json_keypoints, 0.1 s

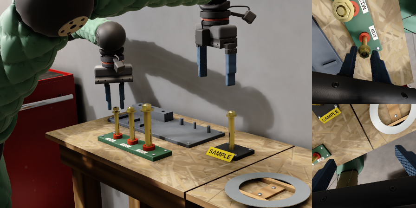R 620 -418 249, 0 0 -100, 0 -100 0, 110. L 516 -16 105, 1 0 -100, -93 36 -1, 26. Camera -20 -1440 506, 41 87 -26, 90 -44 -5
{"right": {"points": [620.5, -417.9, 369.5, 620.1, -352.7, 249.6, 620.2, -482.7, 249.4]}, "left": {"points": [515.7, -15.7, 225.4, 494.8, -7.2, 105.2, 538.0, -24.1, 105.5]}}

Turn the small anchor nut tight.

{"right": {"points": [620.2, -418.0, 369.6, 619.8, -352.7, 249.7, 619.9, -482.7, 249.4]}, "left": {"points": [515.6, -15.7, 225.7, 492.6, -18.9, 105.6, 538.6, -12.6, 105.7]}}
